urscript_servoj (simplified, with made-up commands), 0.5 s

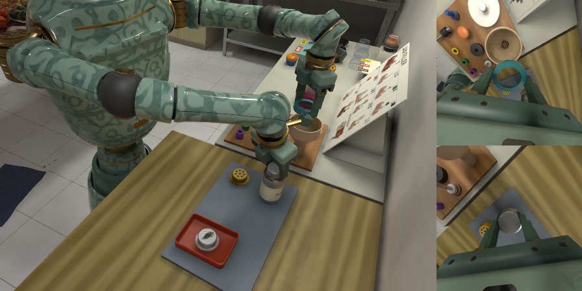R joints 104 -3 -105 46 -89 78 -52, 622 55 127, 8 30 -95, 96 -26 -1, 45. L joints 97 33 -71 73 134 -134 149, 590 236 214, 0 -1 -100, 87 -50 0, 65. Torso joints 286. Base. Camera 846 -494 692, -45 60 -66, 77 64 5
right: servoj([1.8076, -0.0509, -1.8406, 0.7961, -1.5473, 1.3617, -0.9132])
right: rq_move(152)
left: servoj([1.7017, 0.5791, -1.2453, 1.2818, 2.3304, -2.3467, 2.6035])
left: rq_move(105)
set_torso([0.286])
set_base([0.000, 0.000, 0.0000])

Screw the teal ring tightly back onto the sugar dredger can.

right: servoj([1.8006, -0.0494, -1.8417, 0.7970, -1.5492, 1.3531, -0.9109])
right: rq_move(165)
left: rq_move(124)
